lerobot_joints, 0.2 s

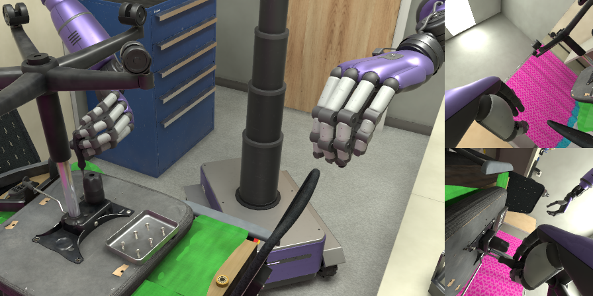R joints -45 60 -18 110 -87 -59 62, 433 -719 905, 64 -74 -20, 76 63 11, 26, tips 25 55 217, 36 106 219, 7 109 219, -22 105 212, -48 107 191. L joints 75 1 -89 47 -43 21 105, 952 -255 1123, 31 -45 -83, -19 83 -52, 30, tips 26 -54 218, 37 -110 219, 7 -110 219, -22 -111 213, -48 -115 191. Torso joints 688. Camera 1647 -705 1605, -81 26 -52, 29 96 2
{"right_j1.pos": -45.3, "right_j2.pos": 59.7, "right_j3.pos": -18.4, "right_j4.pos": 110.3, "right_j5.pos": -87.4, "right_j6.pos": -59.1, "right_j7.pos": 61.6, "right_grip.pos": 16, "right_thumb_x.pos": 25.0, "right_thumb_y.pos": 54.8, "right_thumb_z.pos": 217.2, "right_index_x.pos": 36.4, "right_index_y.pos": 105.6, "right_index_z.pos": 219.1, "right_middle_x.pos": 6.8, "right_middle_y.pos": 109.2, "right_middle_z.pos": 219.0, "right_ring_x.pos": -22.3, "right_ring_y.pos": 104.6, "right_ring_z.pos": 212.3, "right_little_x.pos": -48.3, "right_little_y.pos": 106.6, "right_little_z.pos": 190.9, "left_j1.pos": 75.0, "left_j2.pos": 0.7, "left_j3.pos": -89.5, "left_j4.pos": 47.3, "left_j5.pos": -42.8, "left_j6.pos": 21.1, "left_j7.pos": 105.0, "left_grip.pos": 18, "left_thumb_x.pos": 25.9, "left_thumb_y.pos": -53.7, "left_thumb_z.pos": 217.9, "left_index_x.pos": 36.5, "left_index_y.pos": -109.8, "left_index_z.pos": 219.5, "left_middle_x.pos": 7.2, "left_middle_y.pos": -109.7, "left_middle_z.pos": 218.8, "left_ring_x.pos": -21.7, "left_ring_y.pos": -111.2, "left_ring_z.pos": 212.8, "left_little_x.pos": -48.0, "left_little_y.pos": -114.7, "left_little_z.pos": 191.1, "t1.pos": 687.7}

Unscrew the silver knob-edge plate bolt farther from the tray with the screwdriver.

{"right_j1.pos": -47.4, "right_j2.pos": 65.8, "right_j3.pos": -19.9, "right_j4.pos": 107.0, "right_j5.pos": -94.8, "right_j6.pos": -59.0, "right_j7.pos": 71.5, "right_grip.pos": 7, "right_thumb_x.pos": 28.4, "right_thumb_y.pos": 81.5, "right_thumb_z.pos": 209.3, "right_index_x.pos": 35.5, "right_index_y.pos": 86.3, "right_index_z.pos": 212.3, "right_middle_x.pos": 7.2, "right_middle_y.pos": 104.9, "right_middle_z.pos": 217.7, "right_ring_x.pos": -21.8, "right_ring_y.pos": 100.7, "right_ring_z.pos": 211.0, "right_little_x.pos": -48.5, "right_little_y.pos": 107.3, "right_little_z.pos": 190.9, "left_j1.pos": 74.9, "left_j2.pos": 0.6, "left_j3.pos": -89.3, "left_j4.pos": 47.1, "left_j5.pos": -42.7, "left_j6.pos": 21.2, "left_j7.pos": 104.8, "left_grip.pos": 18, "left_thumb_x.pos": 26.0, "left_thumb_y.pos": -53.8, "left_thumb_z.pos": 218.0, "left_index_x.pos": 36.5, "left_index_y.pos": -110.2, "left_index_z.pos": 219.9, "left_middle_x.pos": 7.2, "left_middle_y.pos": -109.9, "left_middle_z.pos": 218.9, "left_ring_x.pos": -21.7, "left_ring_y.pos": -111.1, "left_ring_z.pos": 212.8, "left_little_x.pos": -47.9, "left_little_y.pos": -115.1, "left_little_z.pos": 191.1, "t1.pos": 687.9}
